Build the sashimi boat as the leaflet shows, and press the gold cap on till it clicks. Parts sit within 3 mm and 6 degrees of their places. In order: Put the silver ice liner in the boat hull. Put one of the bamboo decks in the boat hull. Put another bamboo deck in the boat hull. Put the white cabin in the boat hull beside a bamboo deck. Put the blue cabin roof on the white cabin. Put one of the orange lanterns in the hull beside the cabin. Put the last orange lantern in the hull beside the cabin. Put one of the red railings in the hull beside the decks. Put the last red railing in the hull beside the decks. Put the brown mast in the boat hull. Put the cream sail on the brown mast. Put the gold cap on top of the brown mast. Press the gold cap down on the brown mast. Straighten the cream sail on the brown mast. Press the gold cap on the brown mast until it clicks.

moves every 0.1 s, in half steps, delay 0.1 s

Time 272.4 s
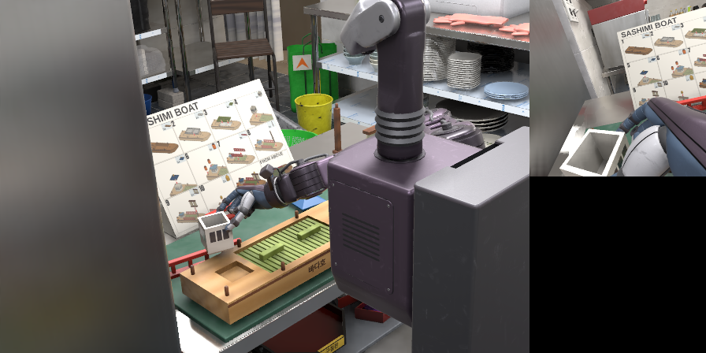C525 R471681581427557462454500589038t512501604i513565606m505537553r491535547l482535543e579640586

R528492444500460500500
R525500447500464500500
R521510454497470501500
R512522472498482499500
R503528488500490500500
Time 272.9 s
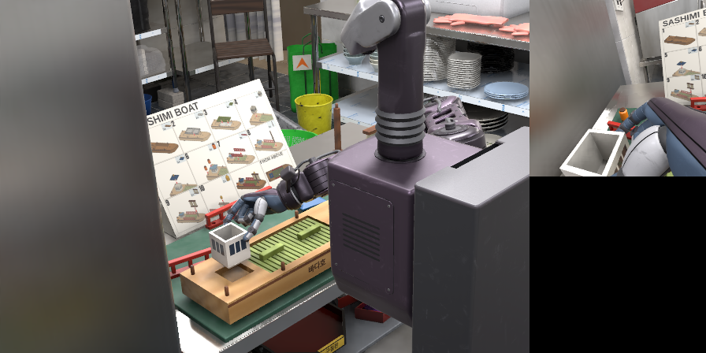C525 R478681570440556444432500573038t512501604i513565606m505537553r491535547l482535543e583636587

hold
R499510497
hold
hold
hold
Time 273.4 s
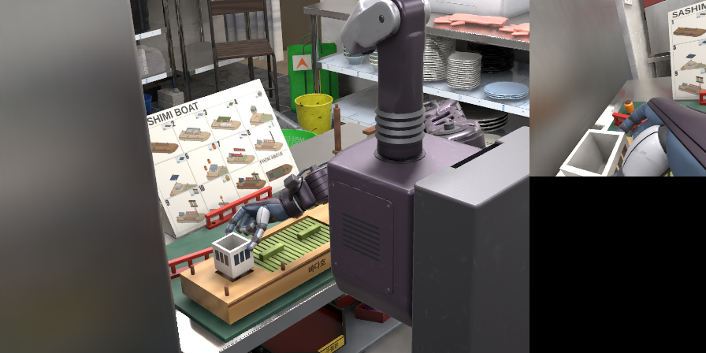C525 R478685568442556441428500570038t512501604i513565606m505537553r491535547l482535543e582638586

R500500500497502501500
R499504502496502502500
R499506502
R498506499
R499506497
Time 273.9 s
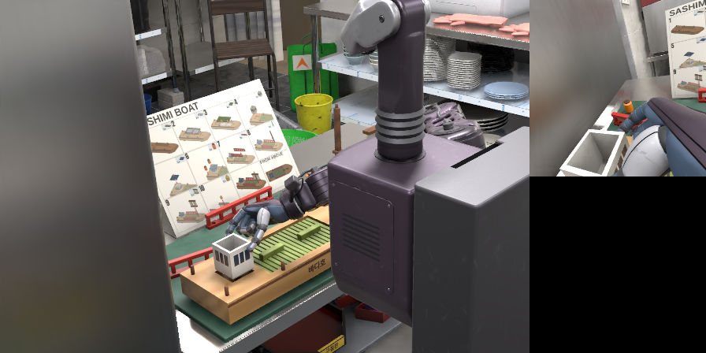C525 R478686569441555440429501571038t512501604i513565606m505537553r491535547l482535543e583639586

R499508497
R499510497
R499510497
R499514497
R499514497
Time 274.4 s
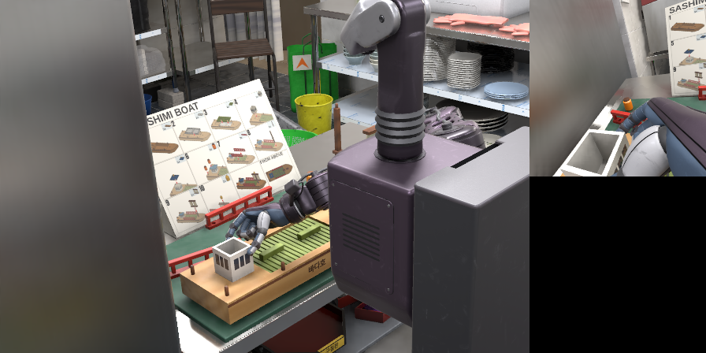C525 R478688569441555440429501571038t512501604i513565606m505537553r491535547l482535543e582641586

R499510497
R499504497500502500500t502508501r500501499
hold
hold
hold
